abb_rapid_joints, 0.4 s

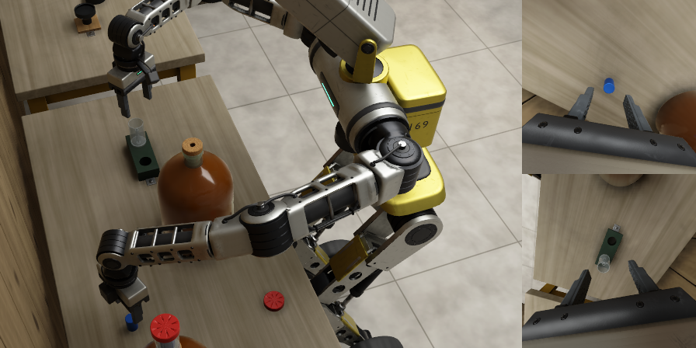R joints 100 44 -93 86 -83 94 -88, 500 -234 917, 0 0 -100, 76 64 0, 68. L joints 92 20 -117 43 -69 73 -134, 605 230 780, 0 0 -100, -44 90 0, 54. Torso joints 311. Base. Camera 568 1033 2079, -19 -63 -75, -96 27 2
T_ROB_R: MoveAbsJ [99.6,43.8,-92.9,86.2,-83.2,94.2,-87.6], vmax, fine, tool0;
T_ROB_R: g_MoveTo 67.6;
T_ROB_L: MoveAbsJ [91.6,20.0,-116.8,43.3,-69.2,73.3,-134.1], vmax, fine, tool0;
T_ROB_L: g_MoveTo 54.0;
Set_torso [311.1];
Set_base [0.0,0.0,0.0];

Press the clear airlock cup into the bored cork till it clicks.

T_ROB_R: MoveAbsJ [93.4,48.8,-94.9,84.1,-87.4,87.9,-93.1], vmax, fine, tool0;
T_ROB_L: MoveAbsJ [91.6,20.0,-116.8,43.3,-69.2,73.3,-134.2], vmax, fine, tool0;
Set_base [-0.1,0.0,0.0];
